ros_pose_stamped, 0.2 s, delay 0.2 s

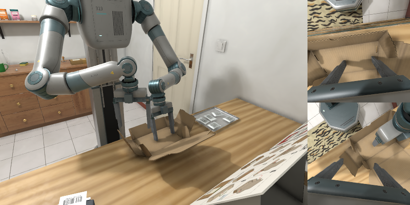R 544 -93 143, 10 3 -99, 65 76 9, 120. L 544 82 18, 32 0 -95, -2 100 0, 100. Base. Camera 1107 -373 567, -74 50 -45, 55 83 2
right_pose: {position: {x: 0.5443, y: -0.0927, z: 0.1432}, orientation: {x: 0.347, y: 0.936, z: 0.031, w: 0.042}}
right_gripper: {position: 0.1199}
left_pose: {position: {x: 0.5437, y: 0.0819, z: 0.0178}, orientation: {x: -0.008, y: 0.987, z: 0.001, w: 0.163}}
left_gripper: {position: 0.1001}
base: {forward: 0.0000, left: 0.0000, turn_left: 0.000}

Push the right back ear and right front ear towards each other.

right_pose: {position: {x: 0.5472, y: -0.0828, z: 0.1286}, orientation: {x: 0.636, y: 0.769, z: 0.053, w: -0.039}}
left_pose: {position: {x: 0.5440, y: 0.0832, z: 0.0053}, orientation: {x: -0.008, y: 0.987, z: -0.002, w: 0.161}}
left_gripper: {position: 0.1003}
base: {forward: 0.0000, left: 0.0001, turn_left: 0.000}
